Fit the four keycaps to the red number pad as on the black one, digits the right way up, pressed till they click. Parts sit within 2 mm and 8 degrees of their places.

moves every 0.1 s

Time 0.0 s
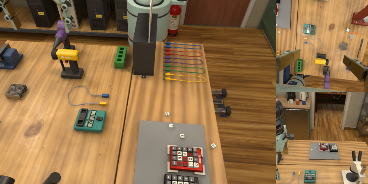C549 R412613419500600500400500508176e468485514

hold
B500504500
B500513500
B500527500
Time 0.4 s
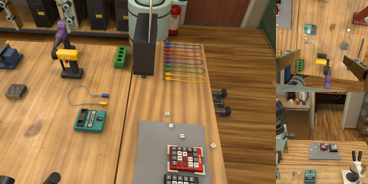C549 R415613419501600500400501508176e469485514

B500540500
B500550500
B499556500
B499560500
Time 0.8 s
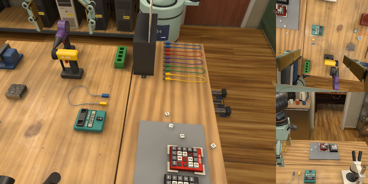C549 R437613418500600500400500508176e489485513

B500560501
B500557501
B500550500
B500540500
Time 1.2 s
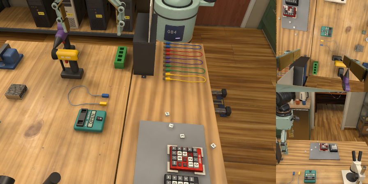C549 R460612415500600500400500508176e513485511

B500528500
B500515500
hold
hold
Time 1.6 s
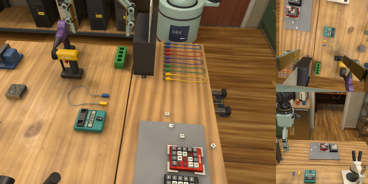C549 R465613415499600500400499508176e521485510

hold
hold
hold
R501501500500501500460
R507506497500504500460
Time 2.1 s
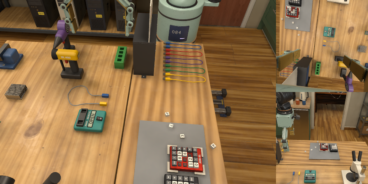C549 R465613415500600500400500509176e520485510

R515514494500509500460
R529528488500517500500
R541539484500523500460
R550546481500528500460
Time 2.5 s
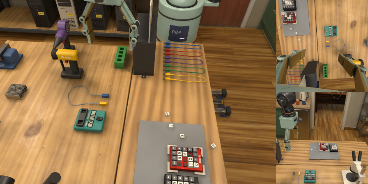C549 R476623411500600500405500531137e524487505

R552548480499530500460
R552549480499532500460
R552550480499532499460
R552550479499530499460
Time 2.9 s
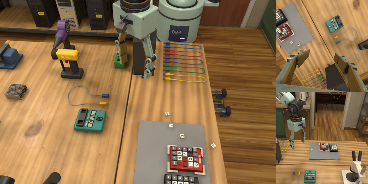C549 R498644402499600501429499570104e532493494

R552550480499528499460
R551550479498525499460
R548550481498521499460
R543548484498517499467
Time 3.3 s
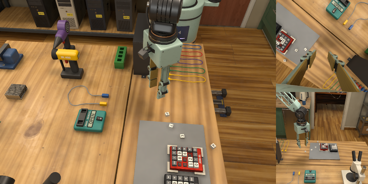C549 R519665395499600501459499591047e540502480

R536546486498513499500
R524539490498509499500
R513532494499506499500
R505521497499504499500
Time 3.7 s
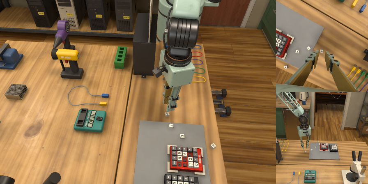C549 R531682390499600501474499596028e545511469

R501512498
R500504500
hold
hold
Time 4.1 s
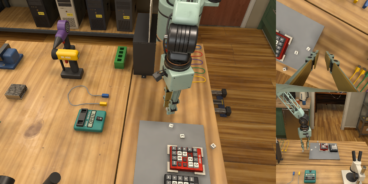C549 R531685390500600500475500597028e545513468

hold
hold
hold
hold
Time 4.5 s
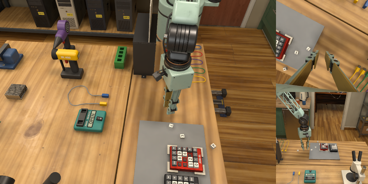C549 R531685390500600500475500597028e545513468

hold
R501501508500499500500
R503501516500498500500
R505500525500497500500
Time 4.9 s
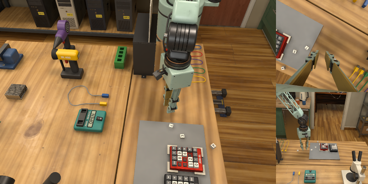C549 R532686393500600500474500597028e545512469

R506500530500496500500
R506501532500496500500
R505501530501496500500
R504501523501497499500
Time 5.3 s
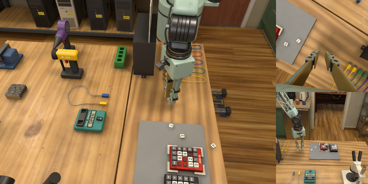C549 R534686406499600499468501595028e546506475

R503500517501498499500
R502501510
R501500505
hold
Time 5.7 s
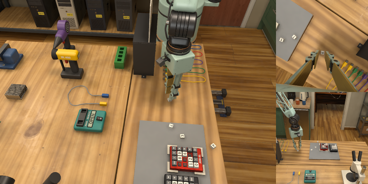C549 R535686411500600499467501594028e546504477

R500500500
hold
hold
hold
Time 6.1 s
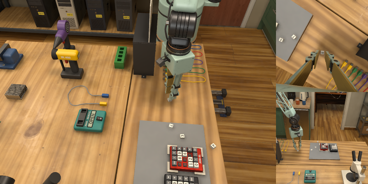C549 R535686411500600500467500594028e546504476

R500504501500499500496
R500508502500498500500
R500512502
R501512501
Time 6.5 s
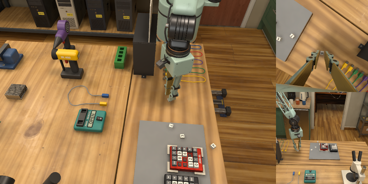C549 R535690411500600500465500594024e546505475

R501511501
R500509500
R499506500
R500503500
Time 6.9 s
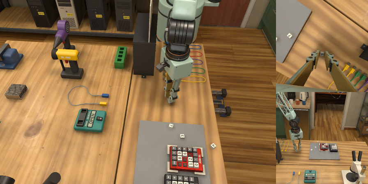C549 R535693411500600500465500594024e545508473

R500501500
hold
hold
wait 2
R500500500500499500488
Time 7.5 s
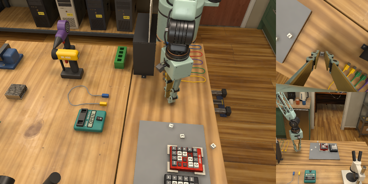C549 R535693411500600500465500594024e545508472

hold
hold
hold
hold
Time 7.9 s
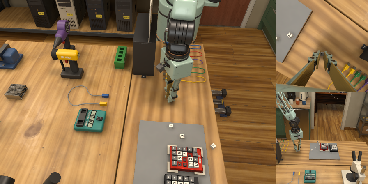C549 R535693411500600500464500593015e545508472

hold
R500494498500500500497
R501486494500498500500
R502478481500492500500
R503475467501486500500
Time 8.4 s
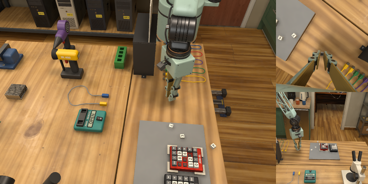C549 R535688408500600499460501592014e546506474

R503478452501480500500
R504483443500476500500
R504490435499474500500
R505495431499472500500
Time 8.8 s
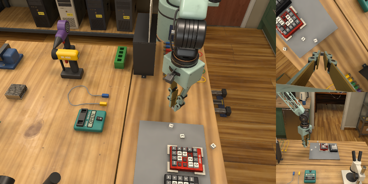C549 R537680386500600501433499574014e548512468

R505499431499472500500
R505501433498472500500
R505502437497474500500
R504502442497476500500
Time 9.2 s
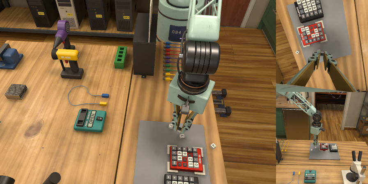C549 R539679358500600503409499542014e550529454

R504501450497479500500
R503502456497482500500
R502502465497486500500
R502502472497489500500
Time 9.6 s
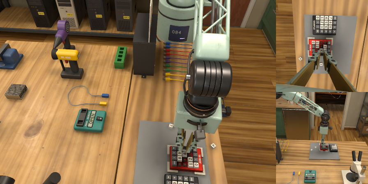C549 R541680340500600502401500517014e551545445

R501501481497492500500
R501501487498495500500
R500501492498497500500
hold
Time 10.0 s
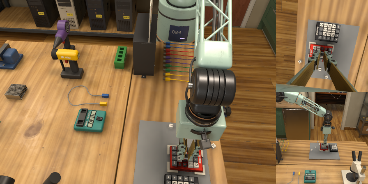C549 R541680334500600501400500508014e551550442

R500500499
hold
hold
hold
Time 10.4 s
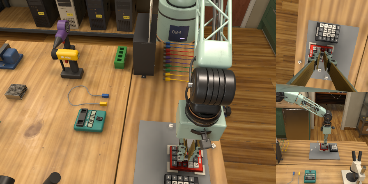C549 R541680334500600500400500508014e551549442

hold
hold
R500502500
R500505500
R500508500
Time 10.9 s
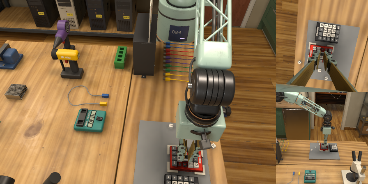C549 R541681334500600500400500508014e551550442

R500508501
R500507501
R500505500
R500503500
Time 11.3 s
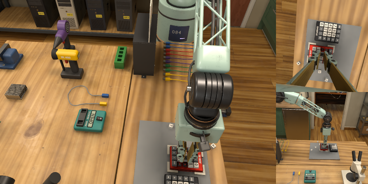C549 R541684334500600500400500508014e551551441

hold
R500500500
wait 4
R500500500500500500504
hold
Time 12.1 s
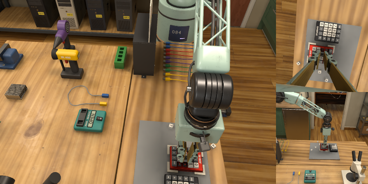C549 R541684334500600500400500508014e551551441

hold
hold
R500500500
R500498500
R500497500
